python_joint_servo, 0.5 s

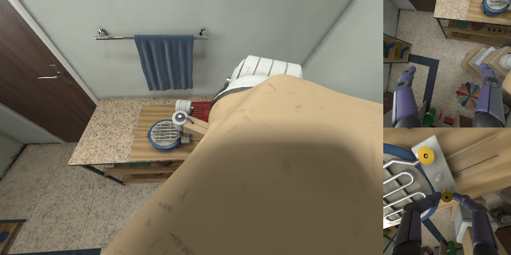R joints -2 12 1 97 71 -103 104, 280 -412 124, 0 0 -100, -100 -8 0, 18, tips 0 -18 145, 0 17 145. L joints 16 136 27 143 -43 37 -139, 300 276 591, 38 -20 -90, -71 -69 -15, 126, tips 0 75 146, 0 -74 147. Torso joints 708. Base. Head -63 55. Camera 70 -63 787, 25 -51 -82, -89 -46 2
right.servo_j([-0.029, 0.214, 0.018, 1.686, 1.248, -1.800, 1.815])
right.gripper.move(0.018)
right.move_thumb(0.000, -0.018, 0.145)
right.move_index(0.000, 0.017, 0.145)
left.servo_j([0.284, 2.368, 0.468, 2.492, -0.744, 0.647, -2.423])
left.gripper.move(0.126)
left.move_thumb(0.000, 0.075, 0.146)
left.move_index(0.000, -0.074, 0.147)
torso.move(0.708)
base.move(0.000, 0.000, 0.000)
head.move(-1.098, 0.962)

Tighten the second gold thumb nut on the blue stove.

right.servo_j([-0.026, 0.228, 0.001, 1.682, 1.262, -1.810, 1.861])
right.gripper.move(0.023)
right.move_thumb(0.000, -0.021, 0.145)
right.move_index(0.000, 0.021, 0.146)
head.move(-1.096, 0.961)
